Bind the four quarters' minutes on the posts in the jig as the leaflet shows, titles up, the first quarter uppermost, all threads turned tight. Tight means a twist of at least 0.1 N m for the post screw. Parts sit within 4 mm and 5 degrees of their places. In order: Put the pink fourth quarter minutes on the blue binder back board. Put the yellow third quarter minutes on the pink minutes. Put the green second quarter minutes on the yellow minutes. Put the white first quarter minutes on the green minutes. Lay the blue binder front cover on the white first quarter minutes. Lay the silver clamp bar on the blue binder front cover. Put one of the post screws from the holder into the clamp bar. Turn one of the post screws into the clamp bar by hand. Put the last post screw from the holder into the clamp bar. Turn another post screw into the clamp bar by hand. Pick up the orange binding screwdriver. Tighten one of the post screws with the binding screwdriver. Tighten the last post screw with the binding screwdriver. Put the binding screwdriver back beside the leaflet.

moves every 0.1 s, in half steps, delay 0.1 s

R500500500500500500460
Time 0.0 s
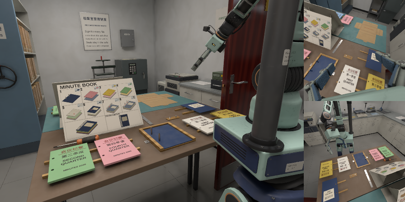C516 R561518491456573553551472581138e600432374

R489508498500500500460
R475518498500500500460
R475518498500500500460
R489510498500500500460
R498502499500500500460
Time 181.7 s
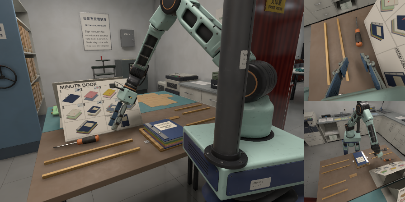C516 R447582444453584475454501589048e522460417

R398512487485510534500
R413512489488508527500e489554542
R430510492491506523500
R459504493495504514500
hold
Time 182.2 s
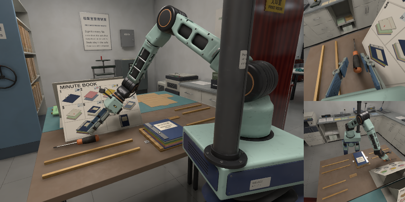C516 R422585441431566470460500592048e519474429

R500500500500502502500
hold
hold
R496520501500506502500
R494540501500512502500
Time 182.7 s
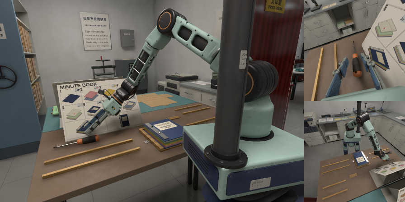C516 R421586441429564470461500592048e519475430

R496546501500510500500
R500540500
R500524500500502500500
hold
hold
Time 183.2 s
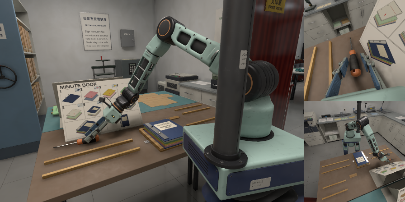C516 R420595441427564475467500594048e519481434

hold
hold
R500504500
R500508500
R500512500
R500512500
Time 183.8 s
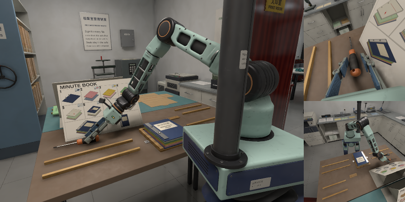C516 R420596441427564475467500594048e519482434

R500510500
R500510500
R500510500
R500514500
R500500500
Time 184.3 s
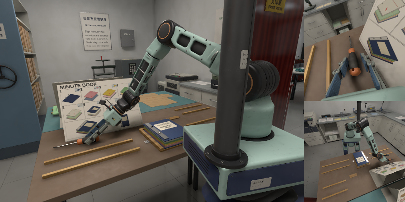C516 R420598441427563475467500594048e519484435

hold
hold
hold
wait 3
R500500500500500500460
R500500500500500500460
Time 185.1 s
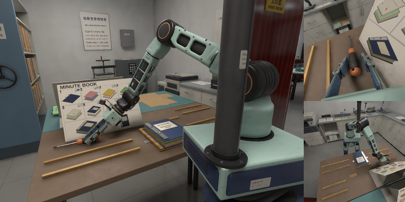C516 R420598441427564475467500595048e519483435

R500500500500500500460
R498500500500500500462
hold
hold
R500498500
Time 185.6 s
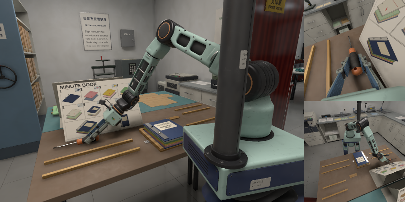C516 R420598441427564475467500595032e518483435

R500488500
R500474498
R503458495
R504452493
R503468495
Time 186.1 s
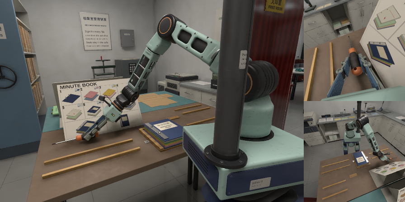C516 R420591440427564475468500595032e520479433

R501488498
R500500500
hold
R502496501500496500500
R518476498506474492500
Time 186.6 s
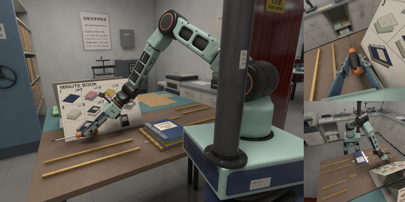C516 R421588440428564474466500594032e520476431

R538456497513450485500
R551452496519440483500
R555460497522436487500
R553466498524436490500
R551468500527436494500
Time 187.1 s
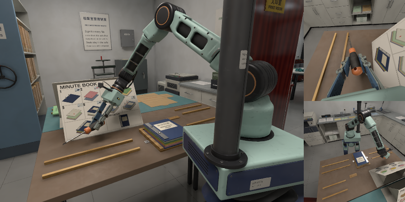C516 R432578439453576456427493568032e517470424

R551470498528436498500
R551472498526438498500
R551472498526436498500
R551474498529436499500
R551474498527438502500
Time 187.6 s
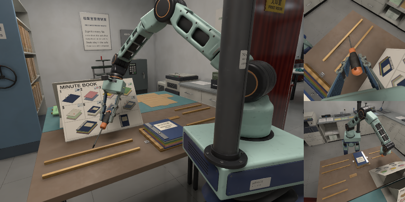C516 R447570438483590460401484506032e517463417

R551474498527438502500
R549474501526438504500
R549472499522436507500
R549472499521438511500
R547474499520440514500
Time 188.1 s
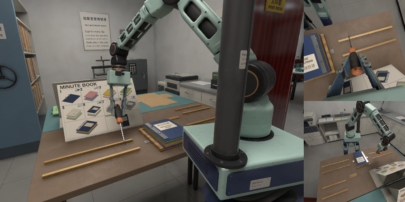C516 R459563438495597475414484452032e522454410

R549474499516438517500
R549474499514438517500
R547472499513440520500
R547472497509440521500
R547474497505438523500
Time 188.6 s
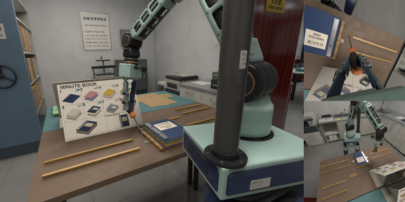C516 R474556437488598487463483409032e541441400

R547474499504438526500
R549472499502438526500
R547474497500438527500
R547476497498438527500
R549476497496436528500
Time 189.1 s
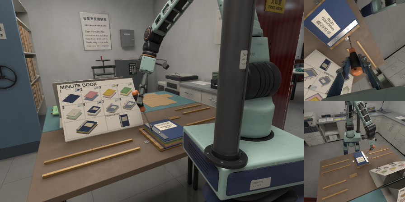C516 R485549437474594479517483403032e552437396

R549476497496436528500e519502510
R547478497496436526500
R547482497493436524500
R547486497491438523500
R549494497486438520500
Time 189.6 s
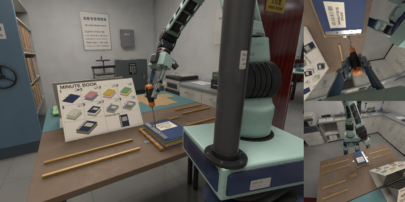C516 R498543436470586458572491431032e558438400

R546502495483440516500
R528504498488462509500
hold
hold
hold
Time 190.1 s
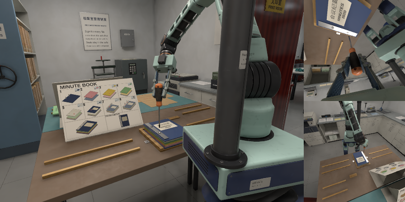C516 R506543435479578441592494460032e560443412

R498498500500472500500
R496496501500442500500
R493500504500430500500
R494502501500432500500
R496500501500432502500
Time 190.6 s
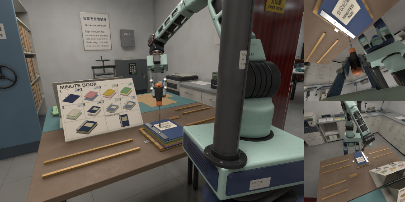C516 R505543436505578438600494501032e554448419

R496502501500432502500
R494504501500432500500
R494506501500436500500
R496504501500462500500
hold
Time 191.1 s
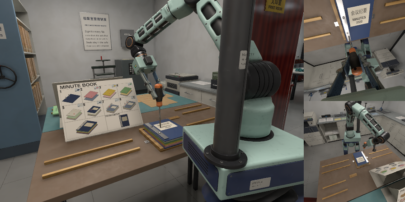C516 R504544436539578452581495558032e543454424

R502500501500500502500
hold
R500500500500500500500
hold
R498504500
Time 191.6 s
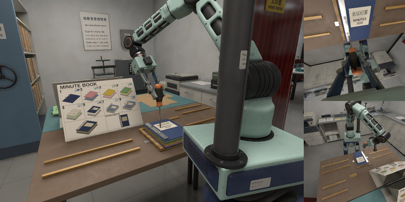C516 R504544436540579453580495559032e543454423

R498508499
R496510501
R496508501
R496508501
R498510499
